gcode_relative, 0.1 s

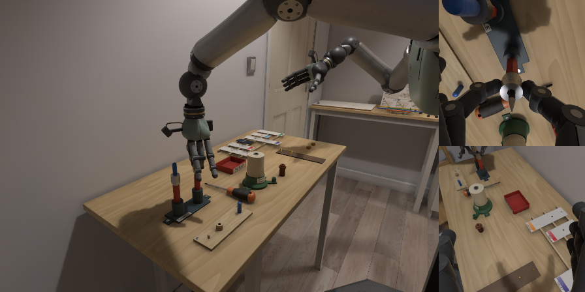R 486 -208 1116, 49 71 -51, 84 -55 4, 126, tips 0 -75 145, 23 74 147, 0 74 147, -23 74 147. L 650 323 934, 0 1 -100, 82 -57 0, 19, tips 0 19 144, 23 -78 145, 0 -18 146, -23 -84 143. Base. Camera 250 885 1238, 47 -82 -34, -87 -49 -1

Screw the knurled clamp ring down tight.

T2 G91 G1 X0.4 Y0.0 Z0.3 A0.1 B0.0 C-2.8 S4.8
T2 M100 (thumb) 0.0 6.0 2.0
T2 M100 (index) 0.0 -1.4 -1.2
T2 M100 (middle) 0.0 -9.0 3.0
T2 M100 (ring) 0.0 2.0 2.0
